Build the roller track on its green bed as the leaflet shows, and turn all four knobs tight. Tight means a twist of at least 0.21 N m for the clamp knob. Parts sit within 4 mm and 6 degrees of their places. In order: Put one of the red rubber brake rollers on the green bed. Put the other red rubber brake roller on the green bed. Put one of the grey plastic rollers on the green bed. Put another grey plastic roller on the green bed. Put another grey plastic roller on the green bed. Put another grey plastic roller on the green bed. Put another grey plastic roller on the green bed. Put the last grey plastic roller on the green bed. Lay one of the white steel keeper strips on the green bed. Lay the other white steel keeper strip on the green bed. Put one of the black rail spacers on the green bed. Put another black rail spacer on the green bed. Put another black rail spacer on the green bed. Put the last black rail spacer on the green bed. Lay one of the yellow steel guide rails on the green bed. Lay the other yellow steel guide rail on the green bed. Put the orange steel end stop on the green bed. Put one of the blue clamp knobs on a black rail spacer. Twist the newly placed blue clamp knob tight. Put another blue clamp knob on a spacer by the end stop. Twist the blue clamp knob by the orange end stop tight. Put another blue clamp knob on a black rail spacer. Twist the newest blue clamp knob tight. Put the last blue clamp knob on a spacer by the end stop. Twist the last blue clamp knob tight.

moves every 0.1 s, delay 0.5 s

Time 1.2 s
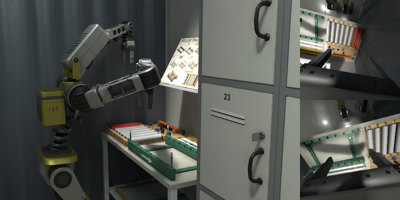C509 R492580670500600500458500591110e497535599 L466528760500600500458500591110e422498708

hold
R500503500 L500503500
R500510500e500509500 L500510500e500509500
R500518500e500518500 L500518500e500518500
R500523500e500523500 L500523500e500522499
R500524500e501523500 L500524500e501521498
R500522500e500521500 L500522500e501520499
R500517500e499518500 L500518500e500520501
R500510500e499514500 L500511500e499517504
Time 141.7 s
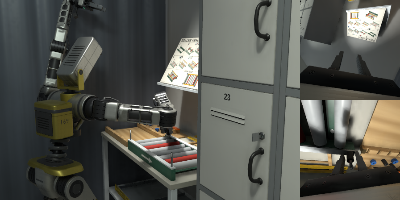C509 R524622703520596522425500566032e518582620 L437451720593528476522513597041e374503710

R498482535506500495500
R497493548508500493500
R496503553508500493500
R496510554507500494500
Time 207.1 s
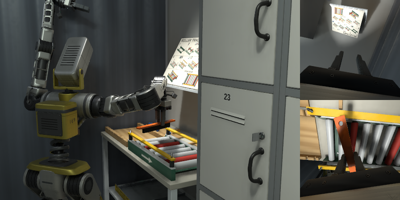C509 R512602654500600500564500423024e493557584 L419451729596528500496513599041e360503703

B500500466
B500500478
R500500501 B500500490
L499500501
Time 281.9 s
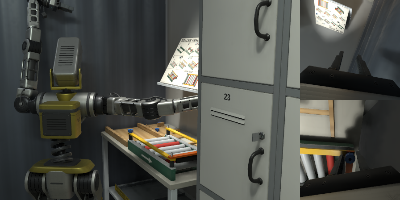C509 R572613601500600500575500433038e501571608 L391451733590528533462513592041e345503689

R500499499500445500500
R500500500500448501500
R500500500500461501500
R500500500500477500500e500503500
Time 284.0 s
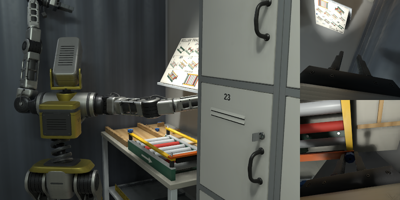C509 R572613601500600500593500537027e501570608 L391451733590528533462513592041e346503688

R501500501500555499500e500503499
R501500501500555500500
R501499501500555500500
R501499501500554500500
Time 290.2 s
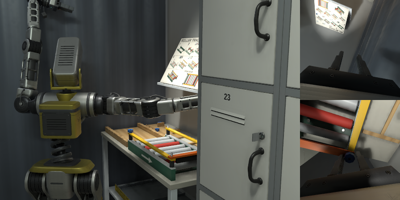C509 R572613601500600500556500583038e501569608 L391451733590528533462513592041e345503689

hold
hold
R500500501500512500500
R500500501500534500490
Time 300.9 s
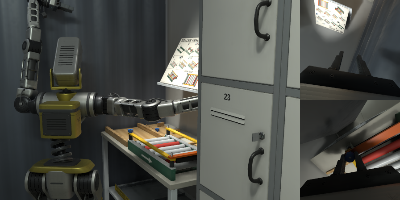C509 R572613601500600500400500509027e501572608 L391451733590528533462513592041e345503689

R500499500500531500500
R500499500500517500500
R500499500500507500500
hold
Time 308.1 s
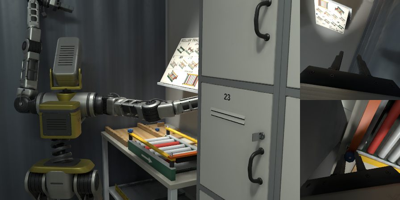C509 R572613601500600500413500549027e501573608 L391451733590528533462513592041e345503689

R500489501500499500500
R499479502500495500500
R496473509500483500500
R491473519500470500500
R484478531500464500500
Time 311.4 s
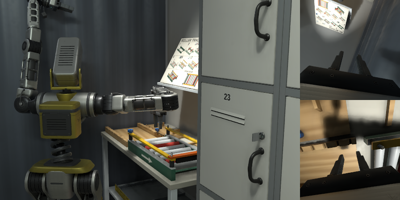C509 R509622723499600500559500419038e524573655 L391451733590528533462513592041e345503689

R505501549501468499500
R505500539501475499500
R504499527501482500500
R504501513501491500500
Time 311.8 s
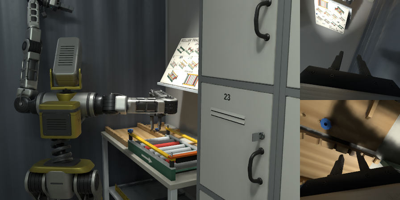C509 R508628742500600499589500454038e523579672 L391451733590528533462513592041e345503689

R502503504
R501503500
R500502500
R500501500500500500500
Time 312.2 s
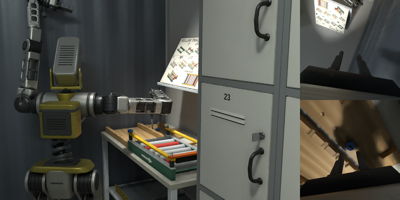C509 R509629763500600499600500499038e517583692 L391451733590528533462513592041e346503688

hold
hold
R501502501500499500500
R501506501500498500500
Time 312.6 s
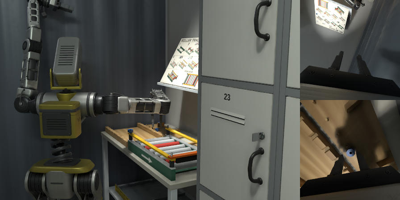C509 R510630767500600500600500507038e515583695 L391451733590528533462513592041e346503688

R500511500
R500513500
R500512500
R500509500
R500505500
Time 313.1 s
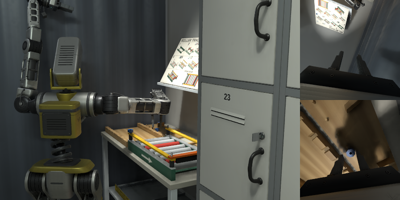C509 R510631767500600500600500508038e515583695 L391451733590528533462513592041e346503688

R500502500
hold
hold
hold
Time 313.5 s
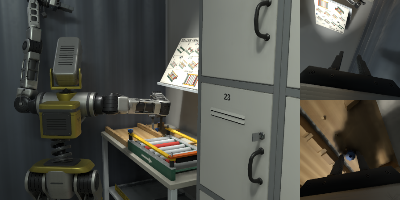C509 R510636767500600500600500509038e515585695 L391451733590528533462513592041e346503688

hold
R500501500
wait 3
R500500500500500500462
hold
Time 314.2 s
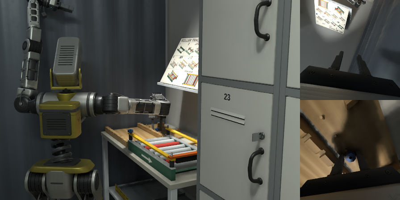C509 R510637767500600500600500509038e515585695 L391451733590528533462513592041e346503688

hold
hold
R501495499500500499500
R502487496501499497500
R504481487503496494500
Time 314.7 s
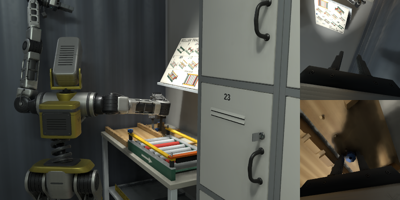C509 R510637767500600500600500509027e515585695 L391451733590528533462513592041e346503688

R505479474504492491500
R505481461503489492500
R504484452501487494500
R504485448499488496500
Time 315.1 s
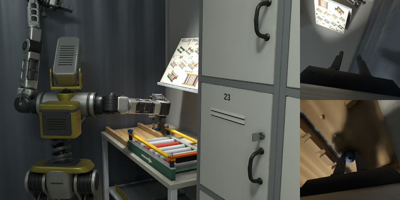C509 R510636766501600500600499509027e515585695 L391451733590528533462513592041e346503688

R505482448498491498500
R506479449498493501500
R507477450498495502500
R510477451498496503500
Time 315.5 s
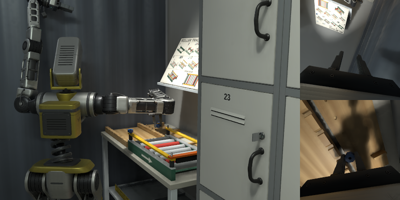C509 R512626750513599507596485524027e522580677 L391451733590528533462513592041e346503688

R513477452497496504500e492491453
R516479453497496505500 Le498501501
R519483454497496505500
R519487460497496505500
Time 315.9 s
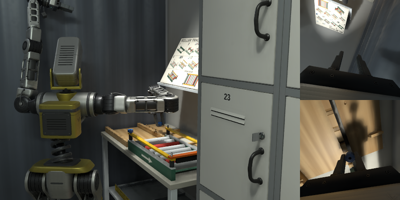C509 R515617728514599507592485535027e524572655 L391451733590528533462513592041e346503688

R516491471497497504500
R510496483498498503500
R505500493
R502502498
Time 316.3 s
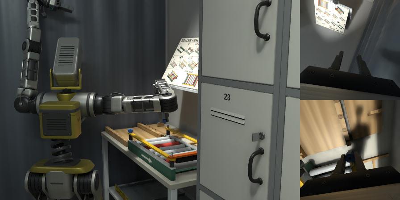C509 R521609707507600504591492542027e519568634 L391451733590528533462513592041e345503689

R500502500
R500502500
R500502500
R500502500
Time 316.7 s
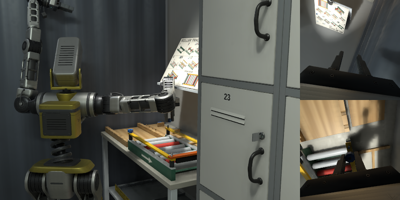C509 R526606699502600501589497545027e516567628 L391451733590528533462513592041e345503689

hold
hold
hold
R498502505
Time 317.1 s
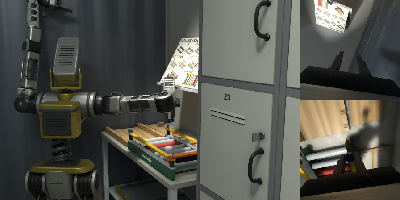C509 R526607698502600501589497545027e515567628 L391451733590528533462513592041e345503689

R495505510
R495505510
R496504508
R498504505e502503503
R499505502e501504502
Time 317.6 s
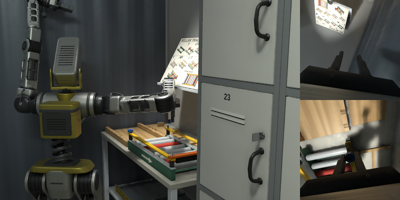C509 R526608699502600501589497545027e516567628 L391451733590528533462513592041e345503689

R500504500 Le501500499
R500504500
R500505500
R500505500
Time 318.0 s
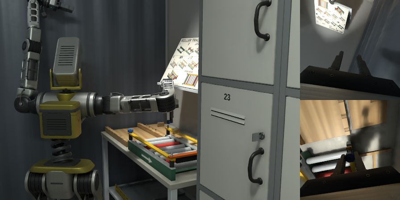C509 R524610703502600501589497545027e517568631 L391451733590528533462513592041e345503689

hold
R501503501
hold
hold
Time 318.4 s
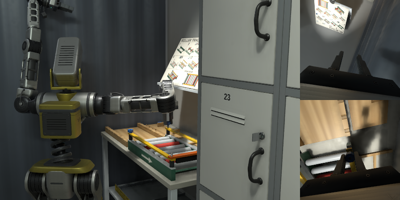C509 R524612703502600501589497545027e517568631 L391451733590528533462513592041e345503689

R500504501
R500507501
hold
hold
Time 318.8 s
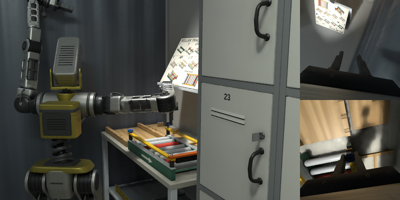C509 R524613703502600501589498545027e517568631 L391451733590528533462513592041e345503689

hold
R500501501501523499500
R500501501502546500500e500500500
R500501501502554500500 Le500500500
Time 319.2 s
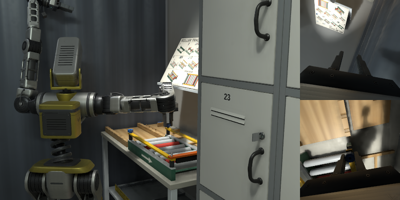C509 R524614703502600501589498545028e517568631 L391451733590528533462513592041e345503689

R500501501502554500500
R500501501502554500500
R500501501502555500500
R500501501502555500500e500500499
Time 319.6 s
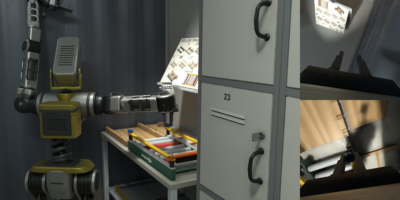C509 R524614703502600501599498513027e517568631 L391451733590528533462513592041e346503688

R500501501502555500500
R500501501503554501500
R500501501503554501500
R500501501502555501500e499498498
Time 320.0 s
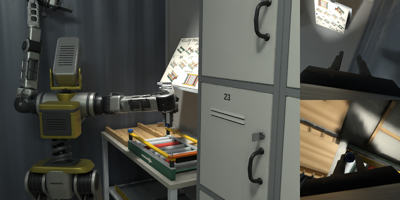C509 R524614703503600501584498445027e517567631 L391451733590528533462513592041e345503689

R500501501502555501500
R500501501503555501500
R500501501503555500500e499499498
R500500501503554500500
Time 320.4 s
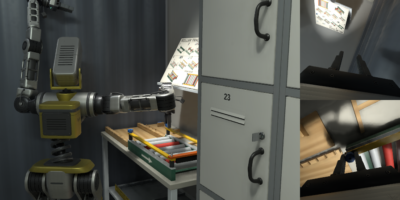C509 R524615703503600501517500402027e517566631 L391451733590528533462513592041e346503688

R500500501503552500500
R500500501502539500500
R500500501502523500500e500502499
R500500501501511500500
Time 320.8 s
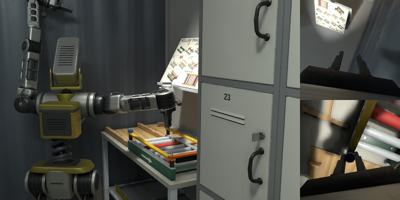C509 R524615703503600500432502427027e517565631 L391451733590528533462513592041e345503689

hold
hold
hold
R500500501501500500511
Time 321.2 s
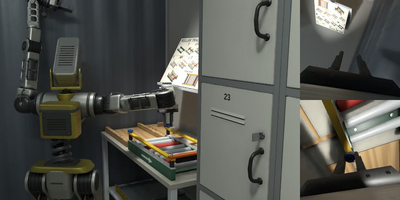C509 R524615703503600500403503477027e516564631 L391451733590528533462513592041e345503689

hold
hold
hold
R501500500500496499500
R500500500499477499500
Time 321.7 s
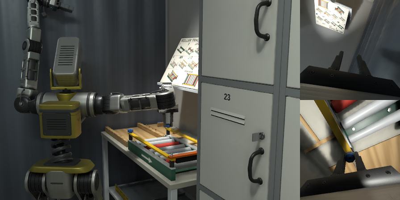C509 R524615703502600501402503480028e516564631 L391451733590528533462513592041e345503688

R500500500498456500500
R500500500498447500500
R500500500499445499500e500504499
R500500500499445499500
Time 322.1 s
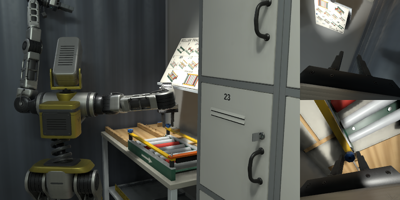C509 R524615703503600501402503478038e516564630 L391451733590528533462513592041e345503688

R500500500499445499500
R500500500498445499500e501504500
R500500499498445499500
R500501500498445499500
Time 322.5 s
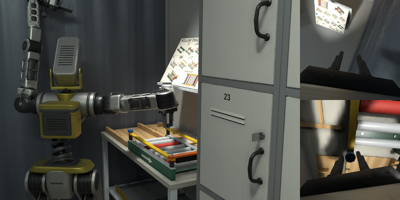C509 R524615703503600501442503418038e517565631 L391451733590528533462513592041e345503689

R500500500498445500500
R500500500499445500500e500504500
R500500500499445499500
R500500500499445499500
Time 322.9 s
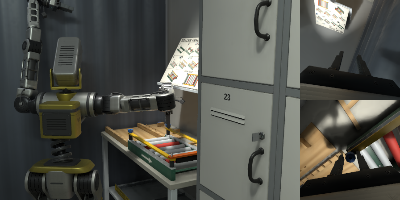C509 R524615703503600501511501401038e517566631 L391451733590528533462513592041e345503689

R500500500498445499500
R500500500498445499500e501504500
R500500500498445499500
R500500500498445500500
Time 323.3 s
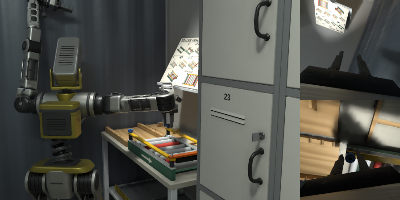C509 R524615703503600501581499442038e517567631 L391451733590528533462513592041e345503689

R500500500498445500500
R500500500499445499500e500504499
R500500500499445499500
R500500500498445499500
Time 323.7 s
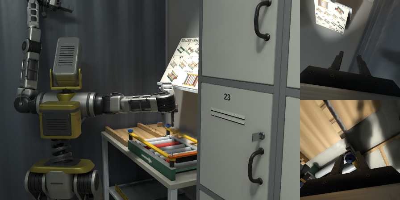C509 R524615703503600501598497521038e517568631 L391451733590528533462513592041e345503689

R500500500498448500500
R500501500499461500500
R500502500500476500500e500504499
R500502499500489500500
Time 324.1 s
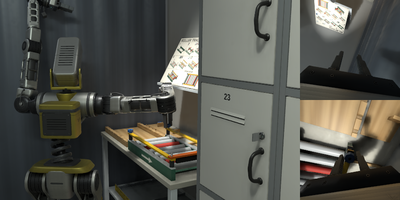C509 R524615703503600501550497586038e517568631 L391451733590528533462513592041e345503689

hold
hold
R500500500500500500481
hold
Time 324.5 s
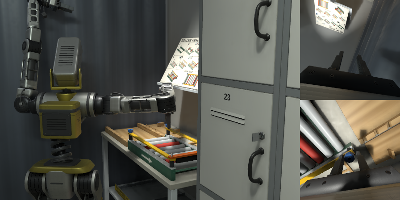C509 R524615703503600502483499598038e517569631 L391451733590528533462513592041e345503689

hold
hold
R500500501500504500500
R500500501500523500500
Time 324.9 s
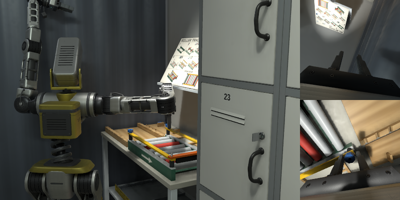C509 R524615703503600502480499598038e517569630 L391451733590528533462513592041e344503689

R500500501501544500500
R500500501502553501500
R500500501502555501500e500500499
R500500501503555500500
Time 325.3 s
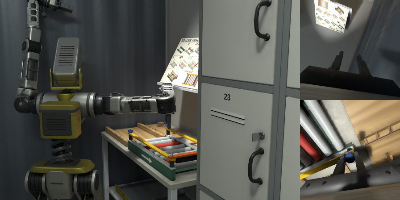C509 R524615703503600501482499598027e517569631 L391451733590528533462513592041e344503689

R500500501503555500500
R500500501503555500500e499500498
R500500501503555500500
R500500501502555500500
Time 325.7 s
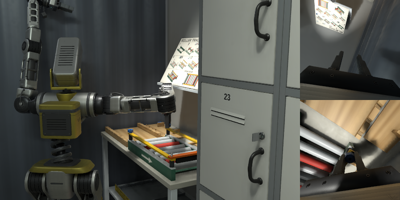C509 R524615703503600500553499585027e517568631 L391451733590528533462513592041e345503689

R500500501502555500500e500499499
R500500501502555500500
R500500501502555500500
R500500501502555500500e499498498
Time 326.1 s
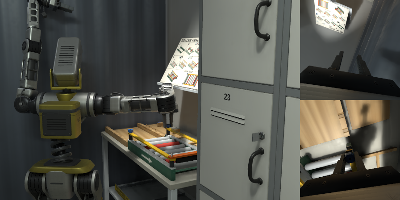C509 R524615703503600500596497528027e517568631 L391451733590528533462513592041e345503689

R500500501503555500500
R500500501502555500500
R500500501502555501500e500500500
R500499501503555501500 Le503499498
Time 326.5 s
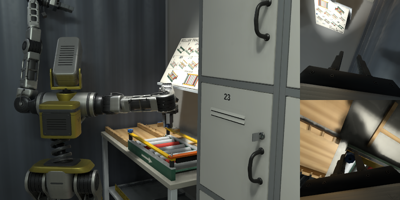C509 R524615703503600500586498448027e517567631 L391451733590528533462513592041e345503689

R500499501503555501500
R500500501502556501500
R500500501502556501500e500500499
R500500501503555500500
